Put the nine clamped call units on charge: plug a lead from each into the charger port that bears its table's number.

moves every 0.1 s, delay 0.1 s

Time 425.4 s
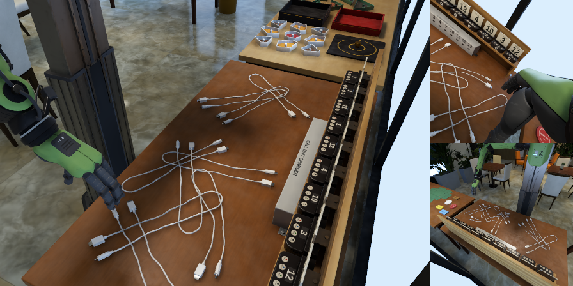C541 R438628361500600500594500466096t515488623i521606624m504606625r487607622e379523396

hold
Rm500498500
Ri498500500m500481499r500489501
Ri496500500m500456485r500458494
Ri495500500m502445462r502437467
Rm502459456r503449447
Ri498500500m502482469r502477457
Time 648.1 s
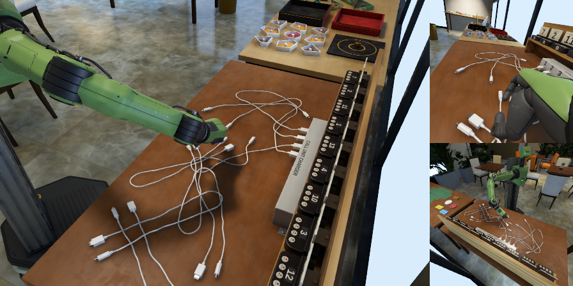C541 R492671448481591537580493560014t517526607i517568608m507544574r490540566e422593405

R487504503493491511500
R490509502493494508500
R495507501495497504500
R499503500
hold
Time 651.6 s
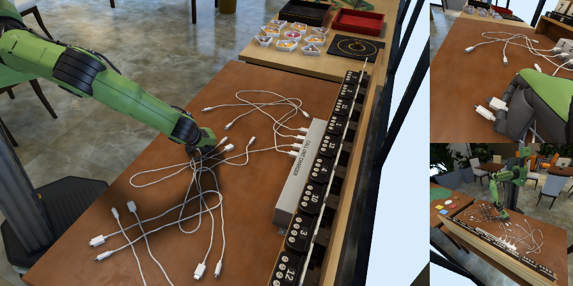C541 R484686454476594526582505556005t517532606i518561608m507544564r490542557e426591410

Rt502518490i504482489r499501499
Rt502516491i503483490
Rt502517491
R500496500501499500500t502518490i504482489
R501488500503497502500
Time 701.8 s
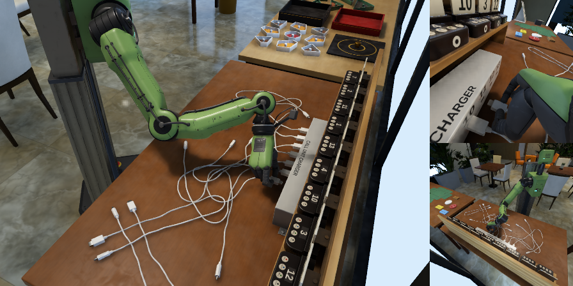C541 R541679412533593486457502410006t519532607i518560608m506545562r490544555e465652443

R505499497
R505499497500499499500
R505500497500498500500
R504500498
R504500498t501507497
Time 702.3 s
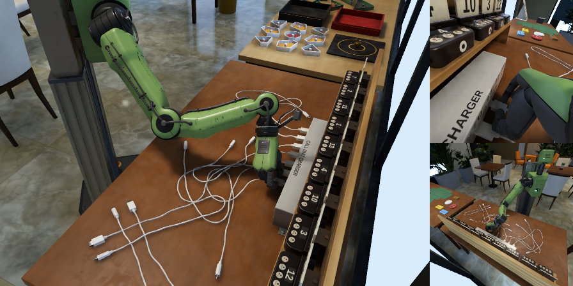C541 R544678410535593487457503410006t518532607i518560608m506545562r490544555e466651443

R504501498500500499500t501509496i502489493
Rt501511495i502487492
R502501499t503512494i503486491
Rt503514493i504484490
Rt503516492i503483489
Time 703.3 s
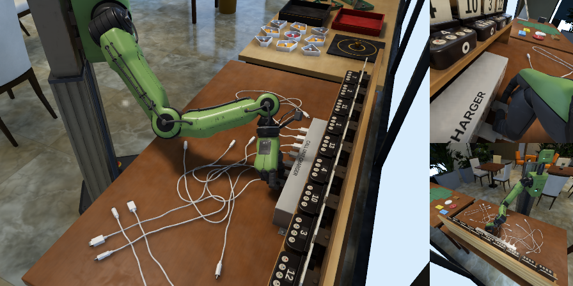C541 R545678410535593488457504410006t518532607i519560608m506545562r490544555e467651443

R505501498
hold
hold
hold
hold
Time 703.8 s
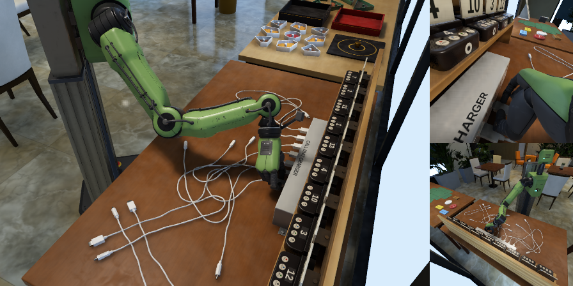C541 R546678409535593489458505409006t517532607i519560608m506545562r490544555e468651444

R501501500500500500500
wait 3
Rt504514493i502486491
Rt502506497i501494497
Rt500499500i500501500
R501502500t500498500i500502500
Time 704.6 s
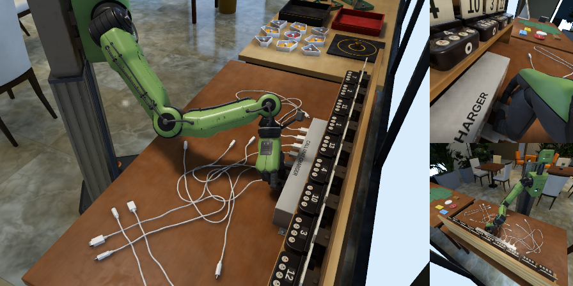C541 R546678409535593488458505410006t517532607i519560608m506545562r490544555e468651444

Rt500496501i500503500
R498501501t500494502i500504500
R493501503499500501500t500495500
R488501505498501501500t499496500
R485501506497501501500
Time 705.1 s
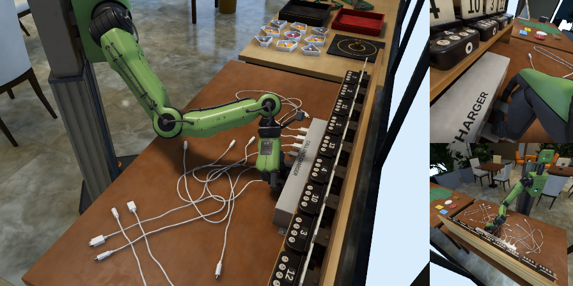C541 R546678409535593488458505409011t518528607i519564608m506545562r490544555e467651444

R486501505497501501500t498498500
R491500503t500501500i499501500m500499503r500499503
Rm500498507r500497506
R499500501t501502500m500498508r500498507
Ri499500500m500499507r500498506
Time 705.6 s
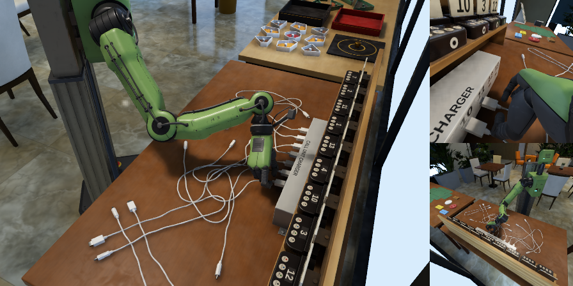C541 R540678412534593484457500410013t517526607i518566608m506544565r490542558e463653442

Rt501504500i500495500m500501506r500499505
R500501499t500505500m500501504
R500502498i500494500r500500502
Ri501495500
Rt500502500i500496500
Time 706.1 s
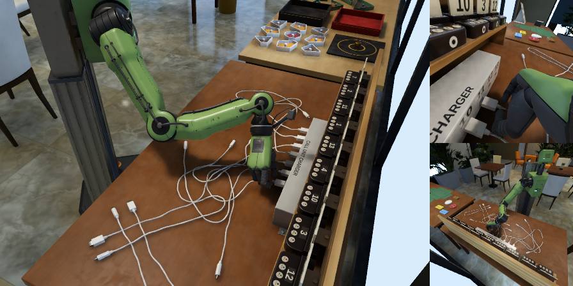C541 R540679411534593484456500410006t518531607i518561608m506544574r490540566e463653442

R501500499t500502499
R502500499t500503499
R503499499501500500500t500503500
R504499500t500501499i500497498
R505499499501499500500t501503498i501494497m500500497r500500497
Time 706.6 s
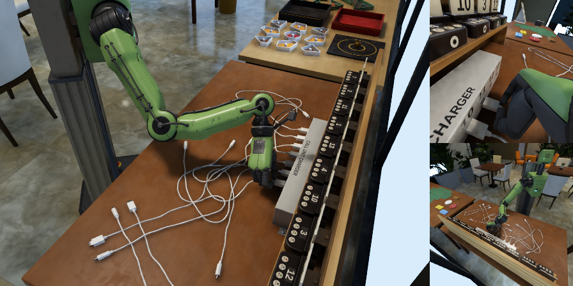C541 R541679411534593485456501410001t517535606i518558608m506544574r490540566e464652442

R507499499501499499500t502504497
R509498498i501494497m500500497r500500497
R509499498501499499500t501502499i501494498m500500497r500500497
R507501498m500500497r500500497
Rt501501500i501496499m500500497r500500497
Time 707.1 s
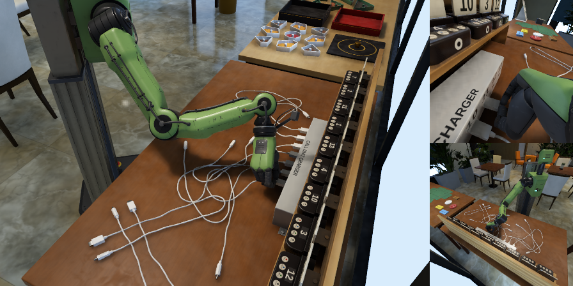C541 R542679411534593486457503410000t518537604i519555607m506544570r490540562e465652443

Rt500501500m500500497r500500497
Rt500500501i500497500m500500497r500501498
Ri500498500m500500499
R503500499t500499500i500499500m500500501r500500501
R501499500499499500500i500501500m500500502
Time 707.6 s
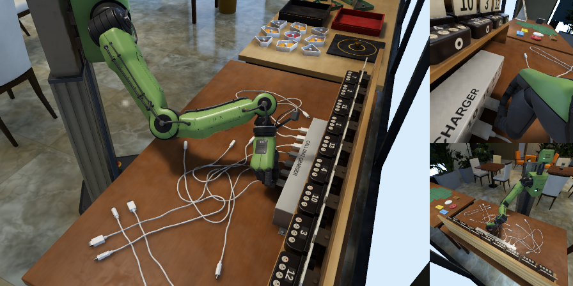C541 R542679411534593487457503410000t517538605i519555607m506544566r490541558e465652443

R500497501499500500500t500497499i500502499
R499494501t500499500
R497487501499500501500
R495482502498499501500i500502500m500500501r500500501
R497483503496495499500t500499501m500500502r500500504
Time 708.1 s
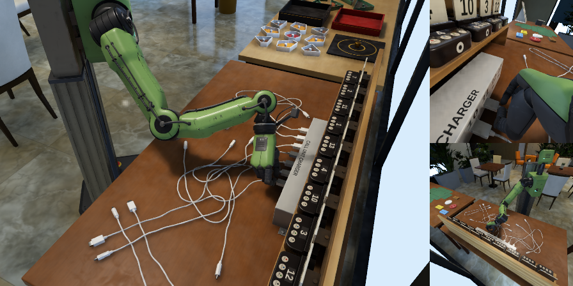C541 R542676411534593485457501410000t517536605i519557607m507544568r490541559e465651442

R500488505493489497500t500498501i499502501m500501503r500500505
R505495506492485496500m500500505r500500505
R508499507493483496500m500500502
R509501508493483496500t500499501m500500502
R508501508493483496500m500500502
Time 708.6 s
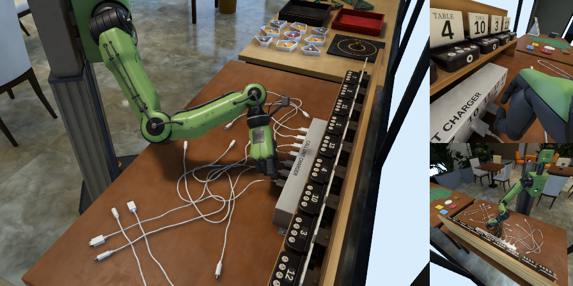C541 R543671413541589482475493403002t517534606i518560608m507544572r490540565e459652438

R508501508493483496500
R507502509493483496500
R507501509493482497500
R507501509492482497500
R506500509492482498500
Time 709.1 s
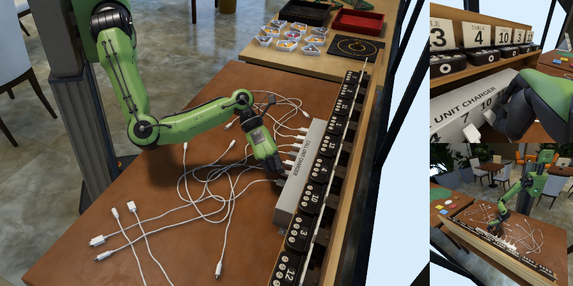C541 R547671418552584485505480402003t517533606i518560608m507544574r490540566e450651433

R505501509493483498500
R505500508493483498500
R505500507492483499500
R505500507492482499500
R504500507492482499500
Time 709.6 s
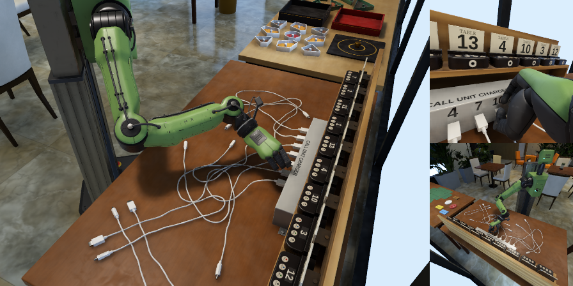C541 R550671422558581491534466412003t517533606i518560608m507544574r490540566e442646426

R504499506492483500500
R504499506492483500500
R503500505492483501500
R503499504492483501500
R503499503493483501500
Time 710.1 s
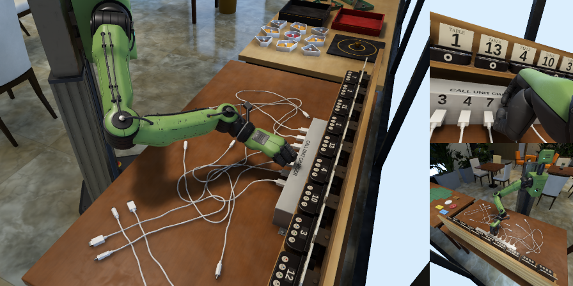C541 R552671425559580498559455433003t517533606i518560608m507544574r490540566e438637420

R503499503493482501500
R503499503494482502500
R502499502494482502500
R501499501495482502500
R500499501495482503500
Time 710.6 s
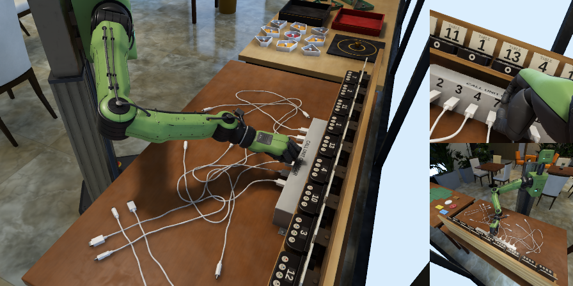C541 R554670427557582507577450461003t517533606i518560608m507544574r490540566e438624415

R499499499496482503500
R498499498497482503500
R496500496498483503500
R493500495498483504500
R491499494498484505500
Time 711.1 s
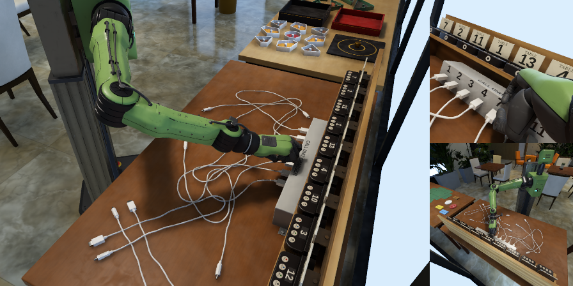C541 R553670427549585517587452489003t517533606i518560608m507544574r490540566e441613414

R489499493499484505500
R486500491500485506500
R483500489500485507500
R481499488499486507500
R479499487499486508500
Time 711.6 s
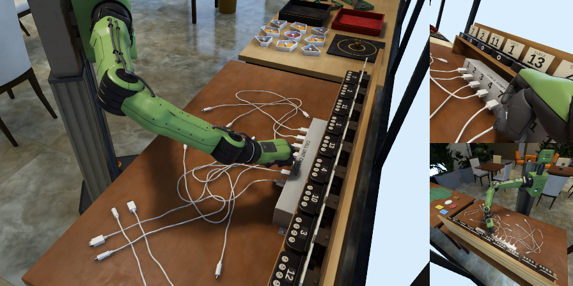C541 R547670423535590527590460515003t517533606i518560608m507544574r490540566e445605414

R477498485500487508500
R474497483500487508500
R471498481499487509500
R469497480499487510500
R467496478498488511500
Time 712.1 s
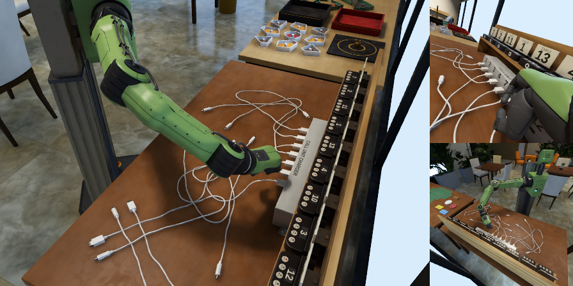C541 R534670415515593533588472537003t517533606i518560608m507544574r490540566e448600415

R465495477498488511500
R462495475497488512500
R460494473497489512500
R463494474497491510500
R469494478497493508500
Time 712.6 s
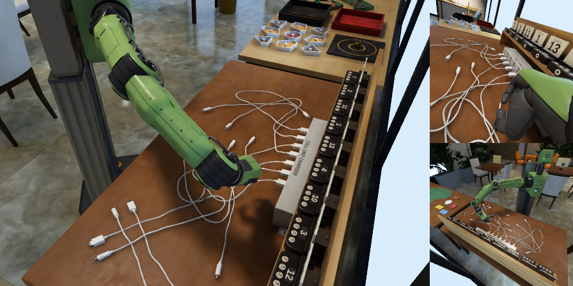C541 R512667401488595529581492558003t517533606i518560608m507544574r490540566e453598417

R481496487498496505500
hold
hold
hold
hold
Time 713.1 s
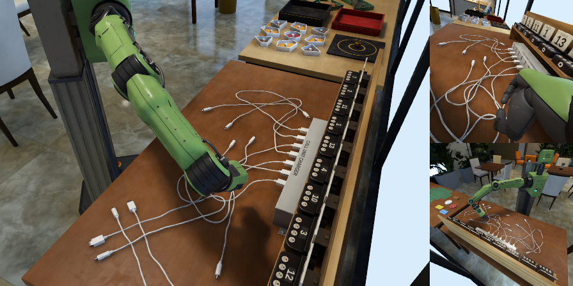C541 R503666395479594526578500563003t517533606i518560608m507544574r490540566e454599417

B499500500
B493500501
B482500502
R498499500500500500500 B468500506
B456499511
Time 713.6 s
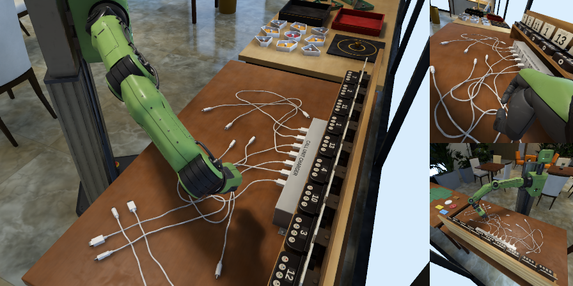C541 R500666394479594526578500562003t517533606i518560608m507544574r490540566e450599416

R498499500 B446499514
B440498513
B435498512
B434498511
B436498509
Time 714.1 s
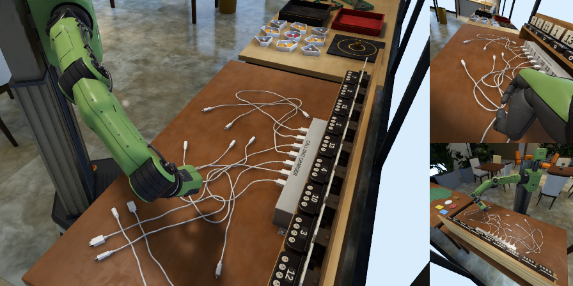C541 R472666391478594525576500565003t517533606i518560608m507544574r490540566e426599412

B441498508
B449499505
B459499503
R501500500 B472499502
B485499501
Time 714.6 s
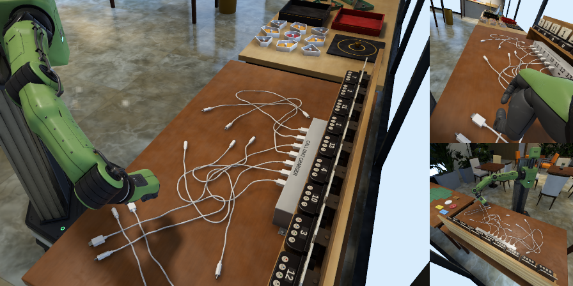C541 R449666387478594525575500567003t517533606i518560608m507544574r490540566e401599407

hold
hold
hold
hold
hold
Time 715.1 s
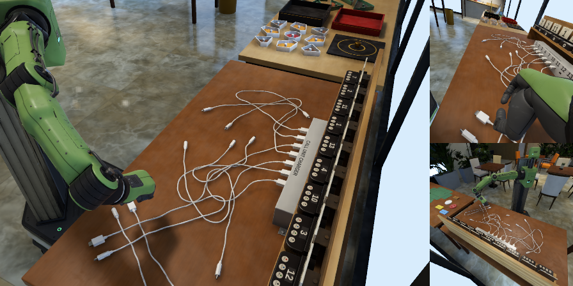C541 R448666386478594525575500567003t517533606i518560608m507544574r490540566e398599406

hold
R500501500
R498509501499500501500
R496517501498500502500
R496518501497501502500
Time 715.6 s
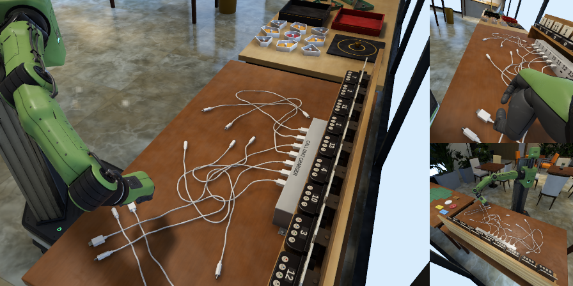C541 R447668387477594524575501567003t517533606i518560608m507544574r490540566e397599406

R498515500
R500509500498500499500
R500503500499500499500
hold
hold
hold
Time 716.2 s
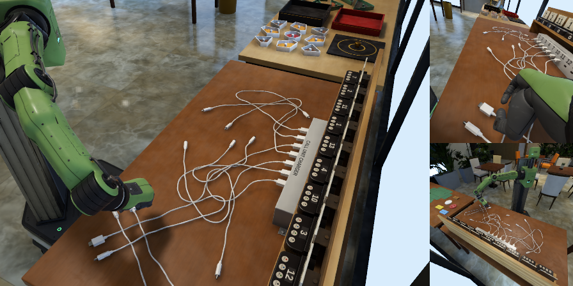C541 R446673386477595521575504566003t517533606i518560608m507544574r490540566e397600406

hold
R501500501
hold
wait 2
R496510507502502502500t500493501i499507500
R493520512503505504500
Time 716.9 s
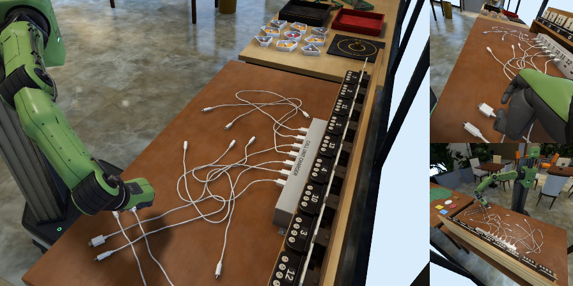C541 R446674387477595521575504566003t517533607i518560608m507544574r490540566e397600406

R493524511502506503500
R496522506500506501500t500499499
R498517503498504500500t500500499
R500511502498502500500
R500505501
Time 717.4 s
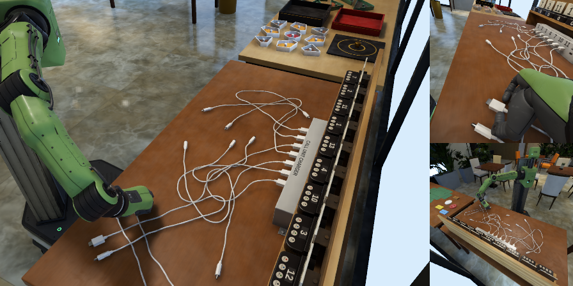C541 R444684391475593525580506559013t517527607i517567608m507544574r490540566e394602405

R500502500
hold
hold
hold
Rt500505500i500495500
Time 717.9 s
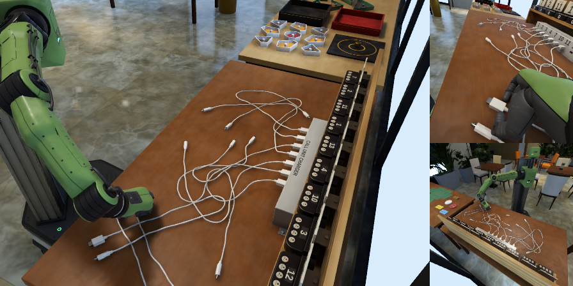C541 R444685391475594524581506559013t517527606i517567608m507544574r490540566e394603405

hold
Ri500495500
Ri500495500
Rt501500498i501497498
Rt501508495i502490494m500500497r500500498
